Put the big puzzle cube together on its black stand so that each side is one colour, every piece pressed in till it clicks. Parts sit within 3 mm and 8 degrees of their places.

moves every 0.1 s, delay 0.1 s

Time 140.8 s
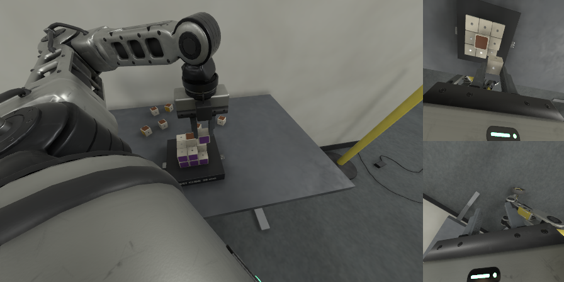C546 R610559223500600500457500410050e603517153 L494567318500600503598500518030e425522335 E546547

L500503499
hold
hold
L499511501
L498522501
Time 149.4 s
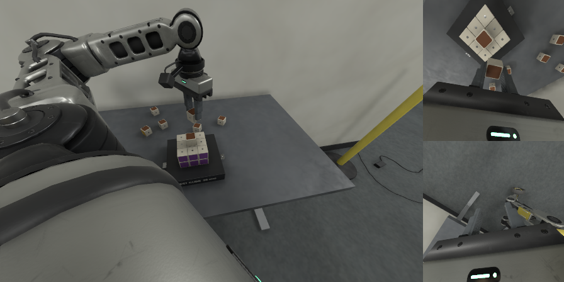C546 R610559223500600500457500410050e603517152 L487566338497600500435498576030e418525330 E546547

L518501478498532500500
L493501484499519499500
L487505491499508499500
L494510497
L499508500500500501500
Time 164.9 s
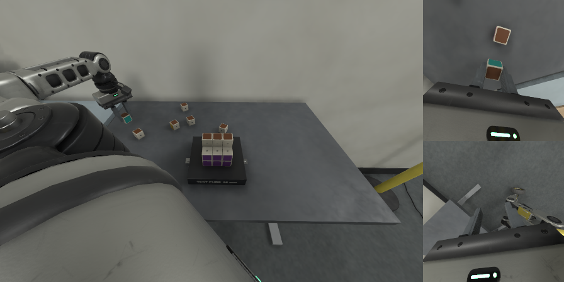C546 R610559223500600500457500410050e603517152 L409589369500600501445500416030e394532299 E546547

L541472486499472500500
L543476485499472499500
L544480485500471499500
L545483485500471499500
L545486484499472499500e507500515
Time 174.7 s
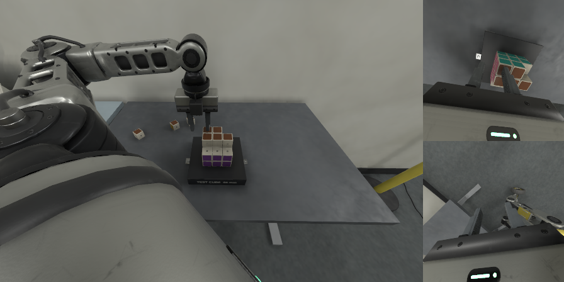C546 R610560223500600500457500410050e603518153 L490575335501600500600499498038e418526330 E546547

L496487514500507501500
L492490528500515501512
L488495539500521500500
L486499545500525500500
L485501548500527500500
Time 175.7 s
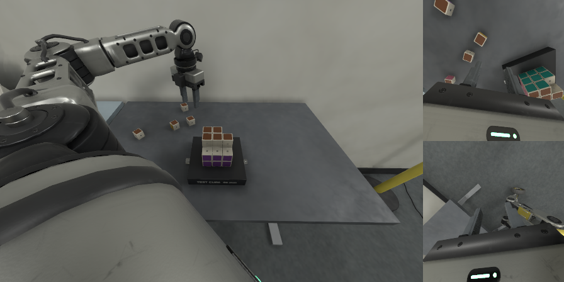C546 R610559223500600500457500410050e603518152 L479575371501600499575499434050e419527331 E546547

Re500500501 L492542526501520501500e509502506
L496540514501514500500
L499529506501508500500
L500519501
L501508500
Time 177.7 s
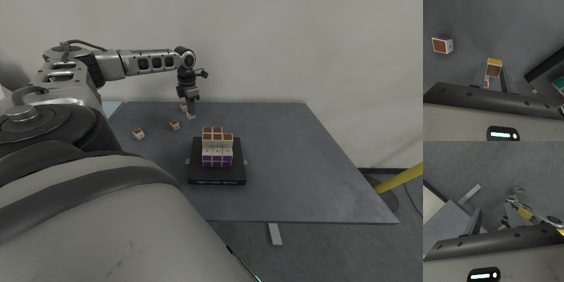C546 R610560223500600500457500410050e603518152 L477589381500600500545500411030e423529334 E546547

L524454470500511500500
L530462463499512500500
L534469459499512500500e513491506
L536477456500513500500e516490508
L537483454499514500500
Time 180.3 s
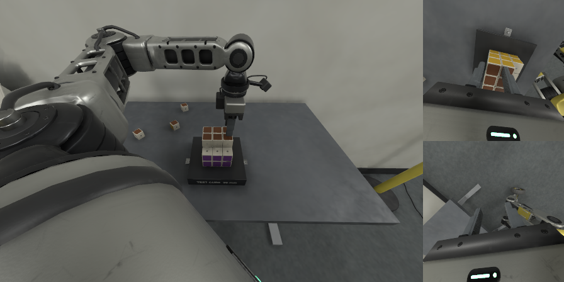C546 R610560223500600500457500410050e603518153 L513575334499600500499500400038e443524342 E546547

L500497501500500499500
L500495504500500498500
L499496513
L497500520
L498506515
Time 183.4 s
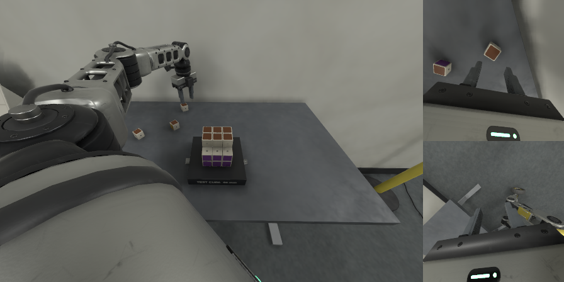C546 R610559223500600500457500410050e603518152 L468594409500600501565499576050e442531342 E546547

hold
L501500500500500500500
hold
L500500500500498500500
L499498501501489500500e499495501
L497496502501477499500
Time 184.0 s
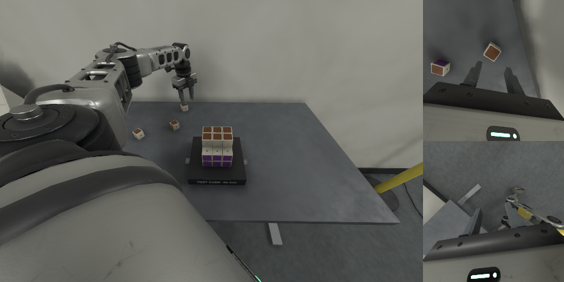C546 R610559223500600500457500410050e603518152 L469595409500600501564499576050e443532342 E546547

L495496502501464499500
L493498503501455499500
L492499504501452498500
L492500504502452498500
L493500503501457499500
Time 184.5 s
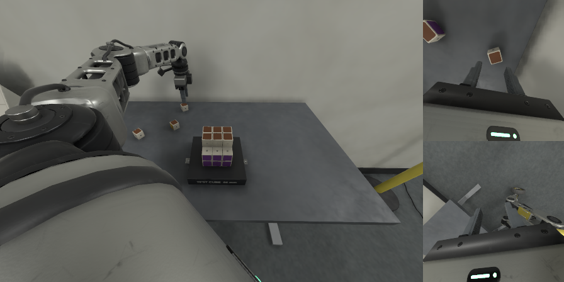C546 R610559223500600500457500410050e603518153 L465593411501600504493497600050e441530342 E546547

L494501503501465499500
L497506502501480499500
L499510500
L500508500500499500500
hold
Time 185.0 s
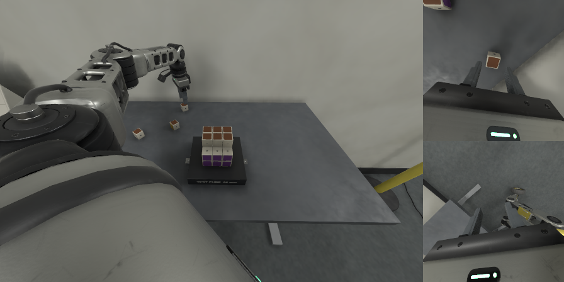C546 R610559223500600500457500410050e603518153 L463596412500600505453496588050e440531341 E546547

hold
hold
L501512500e504501502
L501524499
L500522499
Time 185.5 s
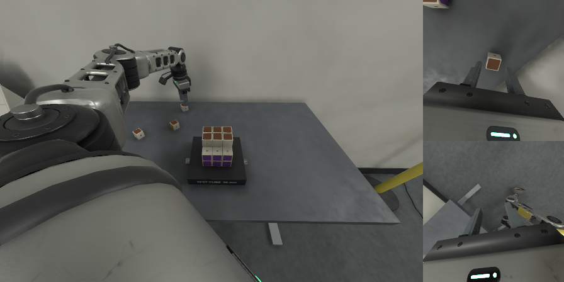C546 R610559223500600500457500410050e603518153 L464600412500600505453496588050e441532342 E546547

L499514500
L500507500
L500504500499499500470
L500502500
L501501500500500500500
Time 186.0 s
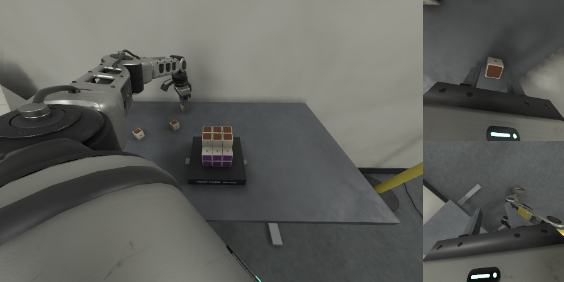C546 R610559223500600500457500410050e603518152 L463606412500600504452496588035e443535342 E546547

L500500500
L500498500500501500500
L500486499500503500500
L502472496500506500500
L505459486500514500500
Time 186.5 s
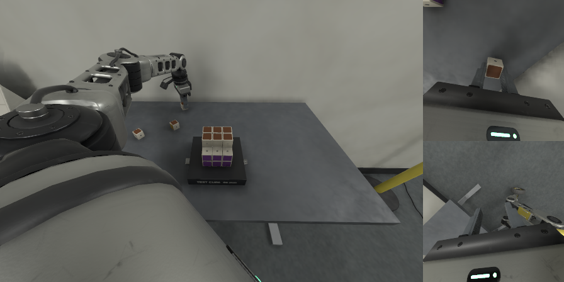C546 R610559223500600500457500410050e603518152 L464602412500600505455496589031e442534342 E546547

L510453474499521501500
L514455464499526501500
L518462458498529501500
L520469453498530501500
L521474450498531501500
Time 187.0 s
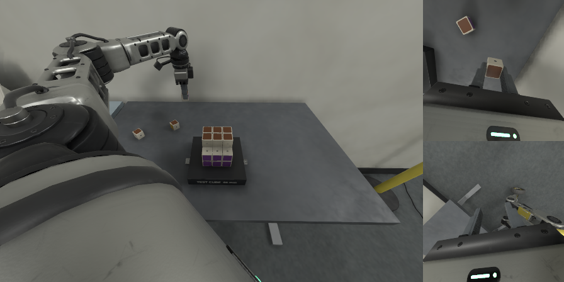C546 R610559223500600500457500410050e603518153 L471579395500600504498496600031e428527336 E546547

L522478447498531501500
L523482446498532501500
L524485445498533501500
L524488444498533501500
L524491444498533500500
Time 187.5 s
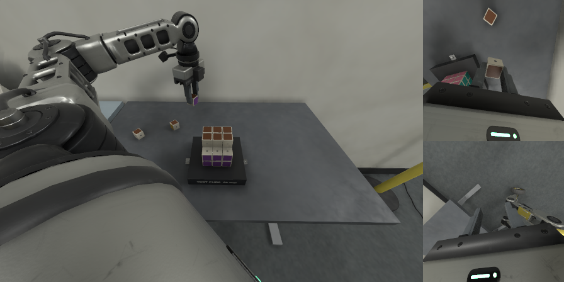C546 R610559223500600500457500410050e603518153 L483569366500600502554498584031e420526332 E546547

L524494444497533500500
Re499500500 L524497444497533500500e509494506
L524498443498533500500
L525499443498533500500
L524501444498532500500
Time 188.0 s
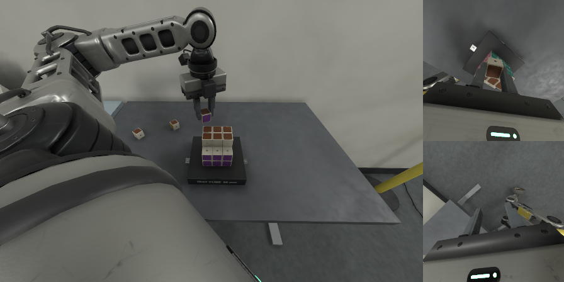C546 R610559223500600500457500410050e603517153 L496566336500600500593500537031e423523334 E546547

L521501451498528500500
L516501461498523500500
L510506477498513500500
L504510491499505499500
L501508499
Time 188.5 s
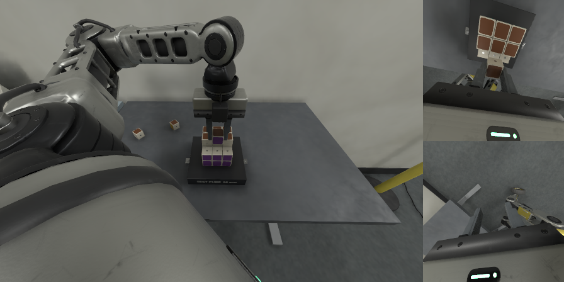C546 R610559223500600500457500410050e603517153 L504568316500600498600500499031e436521340 E546547

hold
hold
L500500500
L500502500
L500514501499500501500
L500525503
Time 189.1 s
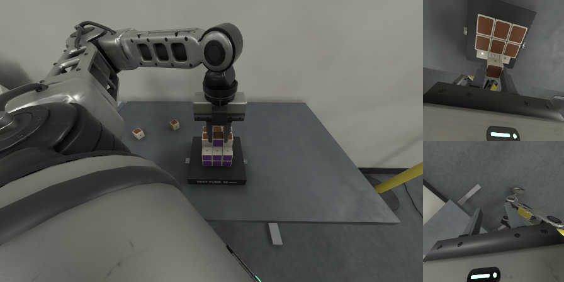C546 R610559223500600500457500410050e603517152 L504569316501600498600499498031e436522340 E546547

L501524504
L500517503
L500512501
L500508500
L500505500
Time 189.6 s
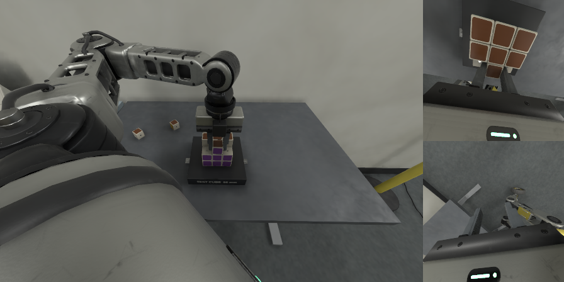C546 R610559223500600500457500410050e603517153 L504579318500600497600500498031e435526340 E546547

hold
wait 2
L500505500500500500515
L500505500500500500514
hold
hold
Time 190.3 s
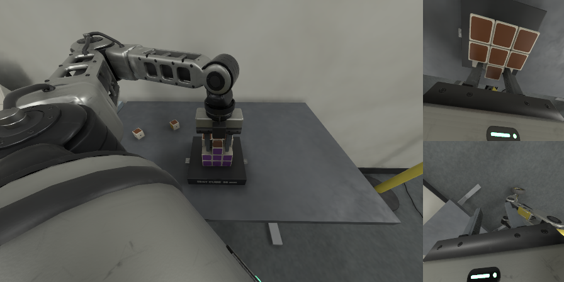C546 R610559223500600500457500410050e603517153 L504580318500600497600500498045e435526340 E546547

L500492500
L500478501
L497474505500505500500
L490483512500514500500
L483493520500523500506
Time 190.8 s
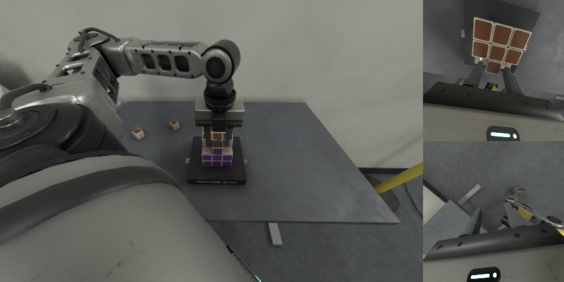C546 R610559223500600500457500410050e603517153 L504574319500600498600500495044e434524339 E546547

L478498526500529499500
L476500529500532499500
L475500530501534499500
L476500530501534500500
L476500529501534500500
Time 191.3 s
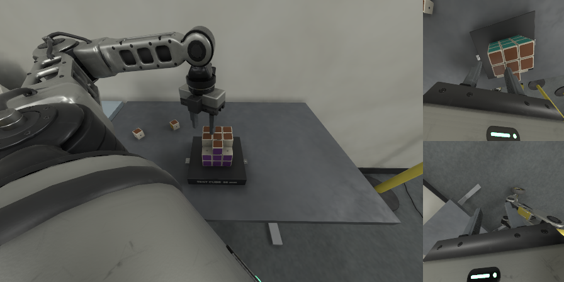C546 R610559223500600500457500410050e603517152 L492572332501600498584498445050e420526332 E546547

L475500529501534500500
L475500529501534500500
L475501530501534500500
L476502530500535500500
L476505530500535500500
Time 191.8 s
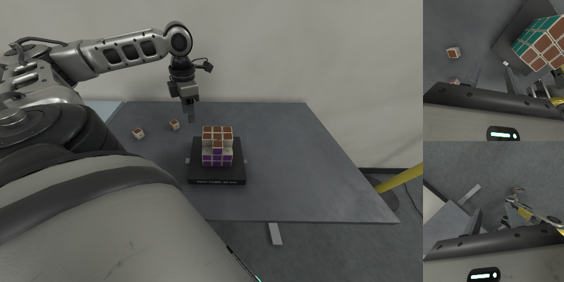C546 R610559223500600500457500410050e603517152 L480572346500600498541499409050e411526325 E546547

L475507530501535499500
L475510529501535499500
L475514529501535500500
L476519529501536500500
L477525528501536500500
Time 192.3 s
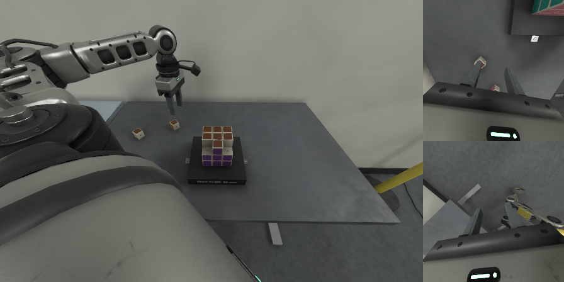C546 R610559223500600500457500410050e603517153 L467576363500600498477499403050e408526321 E546547

L480531523501533500500
L486535517501528500500
L492531510501520500500
L497523504501510500500
L500513500
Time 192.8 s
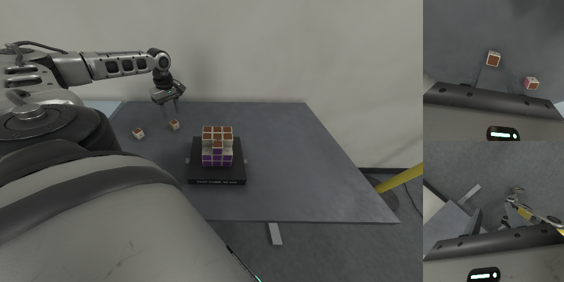C546 R610559223500600500457500410050e603517152 L456591375500600499427499431050e409527322 E546547

hold
hold
hold
L501511500500499500500
L501520500
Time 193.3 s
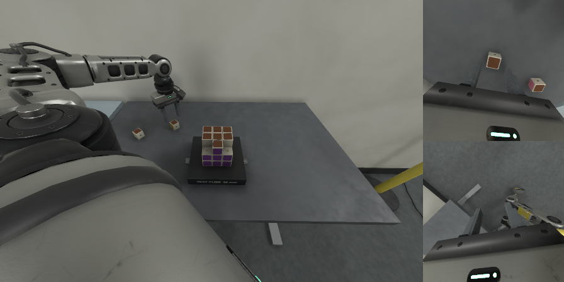C546 R610559223500600500457500410050e603517153 L456596375500600500424500435050e409527322 E546547

L500517500500499500500
L500508500501499500470
hold
hold
hold
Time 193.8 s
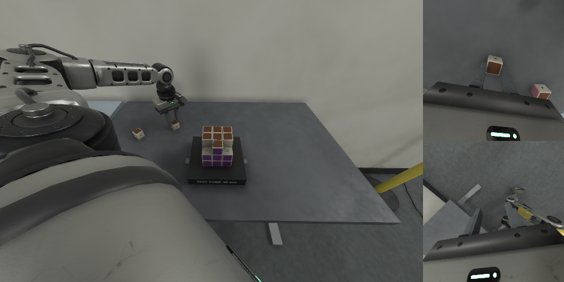C546 R610559223500600500457500410050e603517153 L456602375500600500425500434030e410527323 E546547

L500498500
L500486500500497500500
L502470498500491500500
L507455492499482500500
L514447486499474500500
L519450480500469500500
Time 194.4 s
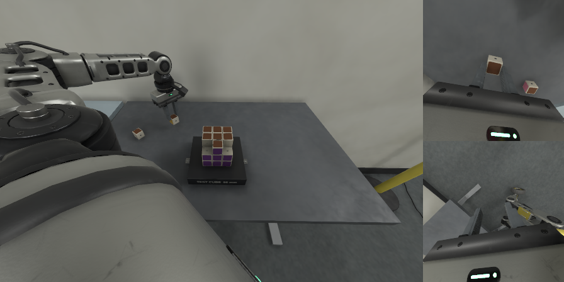C546 R610559223500600500457500410050e603517152 L457594374500600501432500427030e408526322 E546547

L523457476500467500500
L526465473499467500500
L528472472499467500500
L528479471499467500500
L529484470499467500500
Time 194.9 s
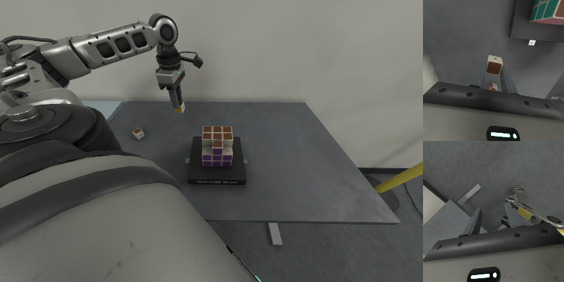C546 R610559223500600500457500410050e603517153 L468570362500600501483501401030e410526323 E546547

L529489470499468499500
L529493470500468499500
L529497470500468500500
L529499470499468500500
Re500500501 L529500470499467500500e522497515
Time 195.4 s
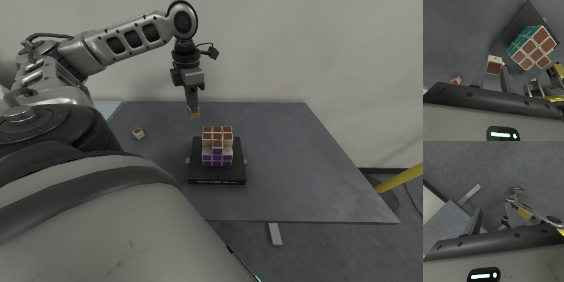C546 R610559223500600500457500410050e603517153 L486563345500600501548501412030e417526330 E546547

L529500470499467500500
L529499470500468499500
L529500470500468499500
L529500470500468499500
L529500470499468500500
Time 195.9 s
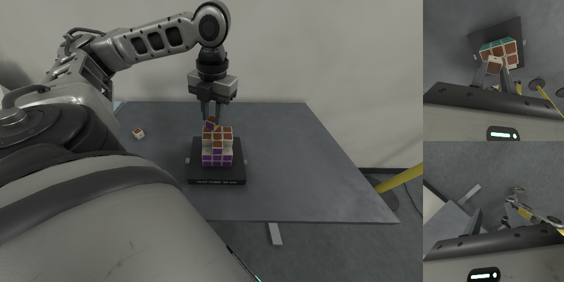C546 R610559223500600500457500410050e603517153 L501563328500600501589500455030e432525338 E546547

L525501474499472500500
L520501479500477500500
L511506488500486499500
L504510496
L500508500
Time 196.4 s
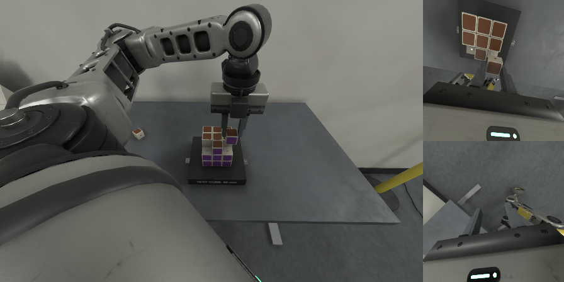C546 R610559223500600500457500410050e603517153 L513564316500600500600500498030e448524344 E546547

hold
hold
hold
L499511502
L498522503e493506499
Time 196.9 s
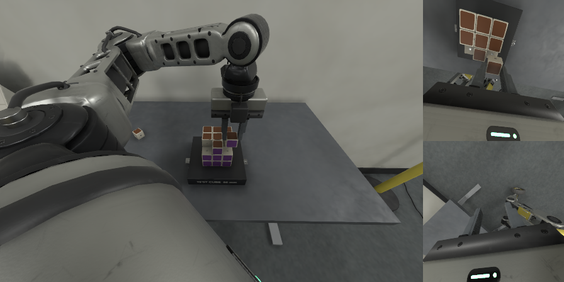C546 R610559223500600500457500410050e603517153 L513567316500600500600500499030e448525344 E546547

L497521503e493504498
L497513502
L498507501
L500504501500500500515
L500502501500500500508
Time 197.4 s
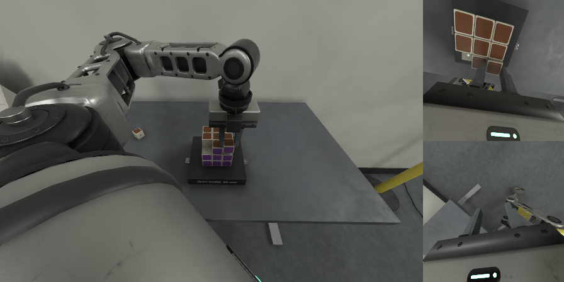C546 R610559223500600500457500410050e603517153 L512575317500600500600500499030e445527343 E546547

L500500500
hold
hold
L502497500
L504495500
L512496500
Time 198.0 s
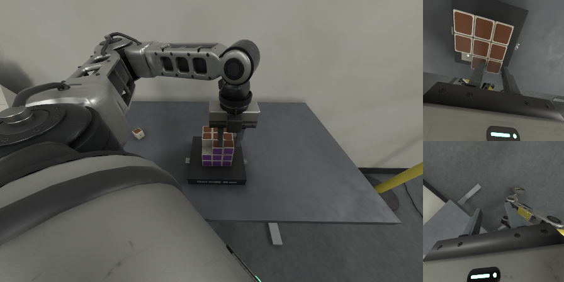C546 R610559223500600500457500410050e603517153 L512574317500600500600500499038e445527343 E546547

L519500501
L514505501
L505509501
L500507500
hold
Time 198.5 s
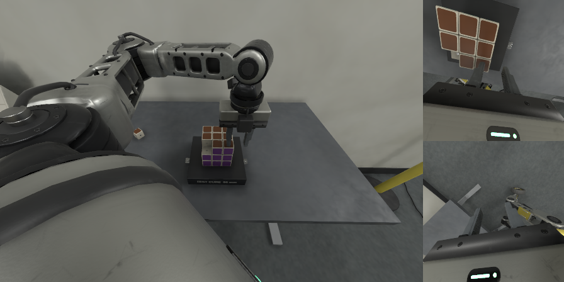C546 R610559223500600500457500410050e603517153 L518575318500600500600500499038e451527344 E546547

hold
L500497500
L497490501500501500500
L486487508500509500500
L474490516500518499512
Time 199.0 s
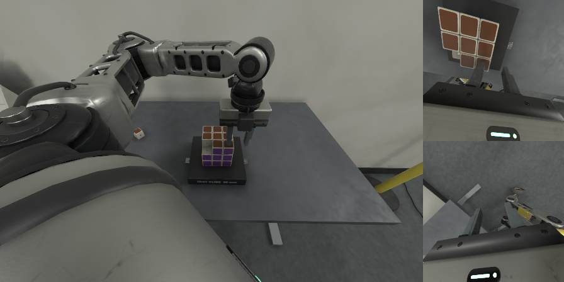C546 R610559223500600500457500410050e603517152 L518574318500600500600500498038e451527344 E546547

L463495522500524499500
L456499524500528500500
L454500524500530501500
L455500524500529501500
L455500523500529501500
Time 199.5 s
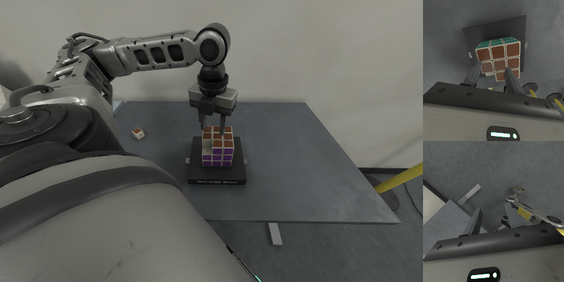C546 R610559223500600500457500410050e603517153 L498570329500600500589500455050e427527336 E546547

L456500522500529500500
L456500521500529500500
L456500520500528501500
L456500519501528501500e473500469
L455501519501528500500e477503470
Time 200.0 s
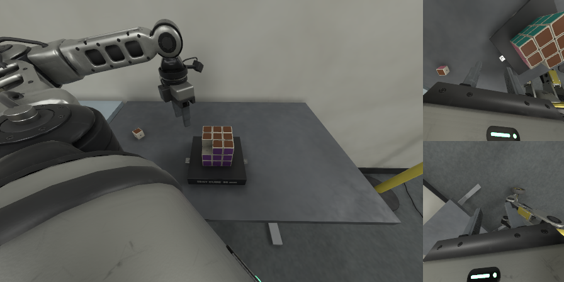C546 R610559223500600500457500410050e603517152 L474570341500600499554499416050e406525319 E546547

L455503519500528500500
L455506518500529500500
L455508517500529501500
L454510517501529501500
L454513516501529501500e491503481
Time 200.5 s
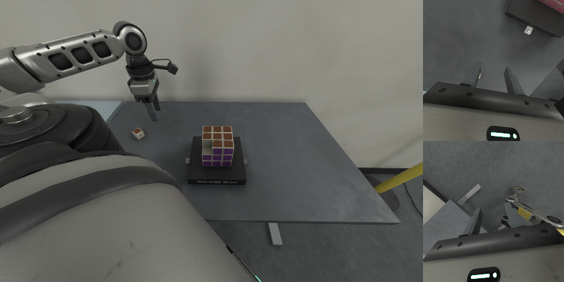C546 R610559223500600500457500410050e603517152 L452572350501600500510499400050e396526303 E546547

L454517515500529500500
L455523515500529500500
L458529513501528500500
L468533510501524501500
L479534506501518501500
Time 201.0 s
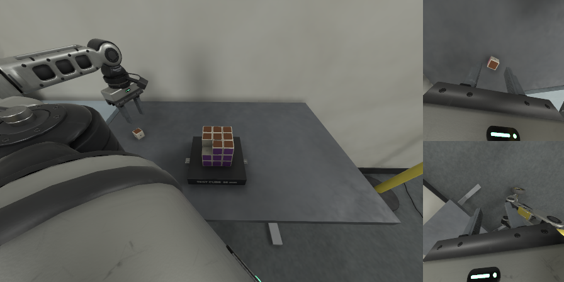C546 R610559223500600500457500410050e603517152 L425584359501600500453500412050e392526295 E546547

L490527503500511500500
L497517501
L501508500
hold
L500500500
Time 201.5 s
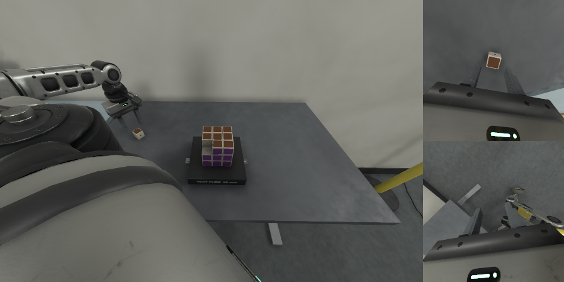C546 R610559223500600500457500410050e603517152 L419596360500600500438500422050e392526295 E546547

Le499503499
hold
hold
L500511500
L500521500
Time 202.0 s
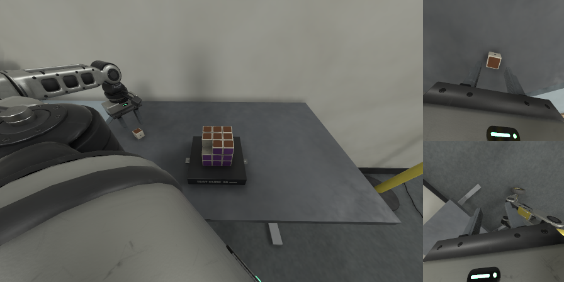C546 R610559223500600500457500410050e603517153 L419596360500600500438500421050e392527295 E546547

L500517501500499500500
L500508501501499500470
hold
hold
hold
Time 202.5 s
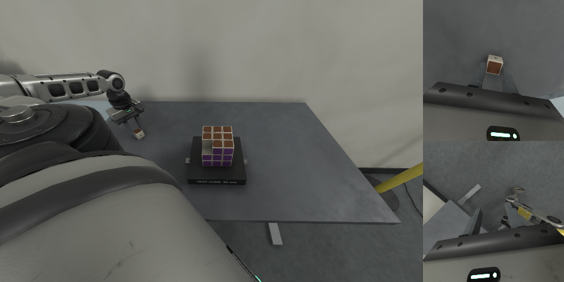C546 R610559223500600500457500410050e603517153 L419602361500600500439500421031e393527296 E546547

L501498499
L501485499500497500500
L504470498500492500500e498500494
L512458492499483500500e497500493
L522452487499474500500
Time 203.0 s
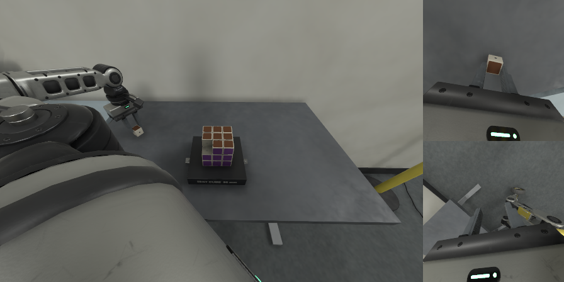C546 R610559223500600500457500410050e603517153 L420596360500600501443501418030e392527295 E546547

L530456483500470500500
L534463480500469500500
L536470479499469500500
L537476478499469500500e503500509
L538481478499469499500e505502513
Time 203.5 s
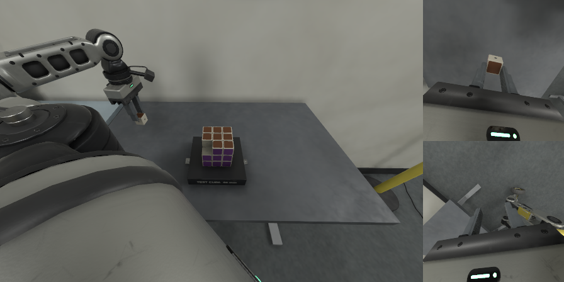C546 R610560223500600500457500410050e603518153 L435574351499600501493501400030e392526294 E546547

L539484478499470499500e506501516
L538486478499470499500e508500519
L538489478500470500500
L538491478500470500500
L538494478499471499500
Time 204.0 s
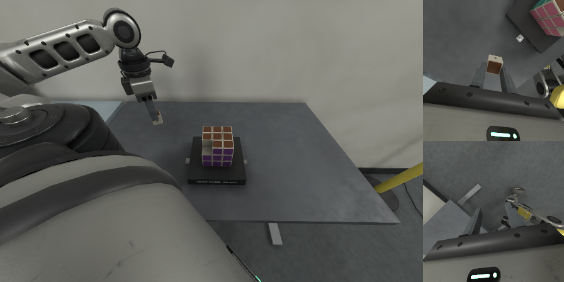C546 R610559223500600500457500410050e603517153 L456566339499600501548501412030e395526303 E546547

L537496478499471499500
L537497479500471499500
L537498479500471499500
L537499479499471499500
L537500478499471500500
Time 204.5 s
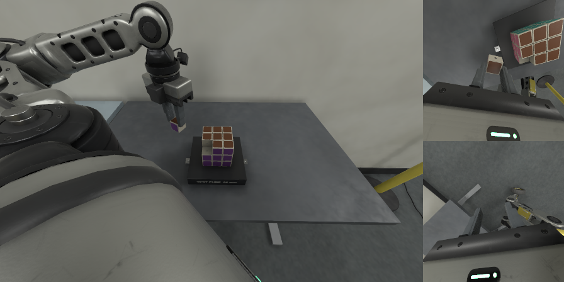C546 R610559223500600500457500410050e603517153 L476563327500600501586501450030e406525319 E546547

L536501479500472500500
L532500482500475499500
L525501485500480499500
L514505492500488500500
L505510497
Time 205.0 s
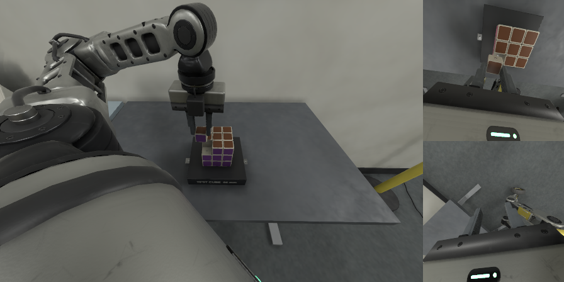C546 R610559223500600500457500410050e603517153 L494563317500600500600500494030e426526336 E546547

L500508500
hold
L500500500
hold
L500502500
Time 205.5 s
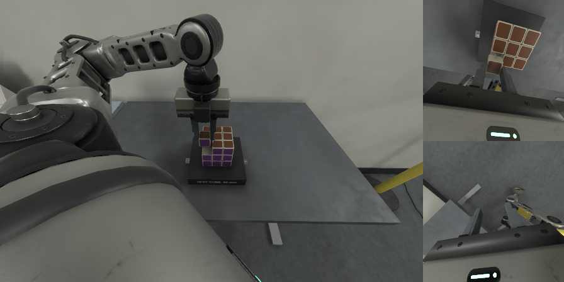C546 R610559223500600500457500410050e603517152 L495566316500600500600500498030e428527336 E546547

L501511501
L502521501
L502520502500500499500
L502513502
L502507502
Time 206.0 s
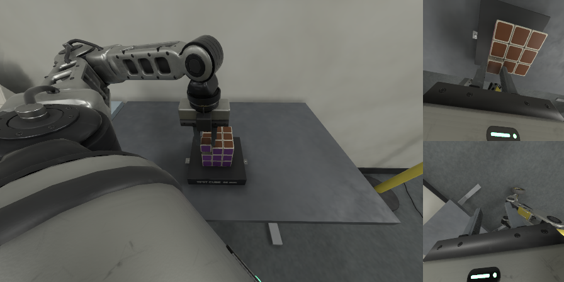C546 R610559223500600500457500410050e603517152 L496574317500600500600500498030e427529336 E546547

L501504501500500500515
L500502500500499500508
hold
hold
hold
L499497500
